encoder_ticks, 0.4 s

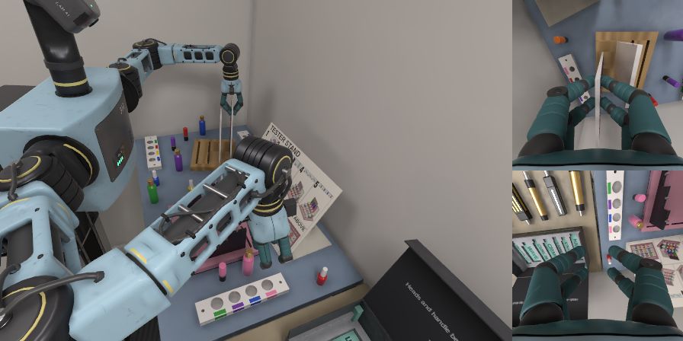R joints 105 68 -90 114 96 -93 -54, 453 -270 313, 15 3 -99, -20 98 0, 29, tips 19 -23 131, 19 23 131, -19 23 131, -19 -23 131. L joints 91 93 -85 106 91 -92 12, 402 471 252, 6 -1 -100, -100 1 -6, 1, tips 19 9 130, 19 -7 131, -19 -7 131, -19 9 131. Torso joints 813. Base. Camera 364 -598 767, 12 78 -61, 99 -9 7
3238,2819,1024,3350,3136,992,1429,29,19,-23,131,19,23,131,-19,23,131,-19,-23,131,3079,3103,1081,3249,3084,1003,2185,1,19,9,130,19,-7,131,-19,-7,131,-19,9,131,813,0,0,2048

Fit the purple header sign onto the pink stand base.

3238,2820,1024,3351,3136,992,1429,29,19,-22,131,19,23,131,-19,23,131,-19,-23,131,3107,3091,1121,3245,3097,938,2197,0,19,-10,119,19,25,109,-19,22,110,-19,-22,111,813,0,0,2048
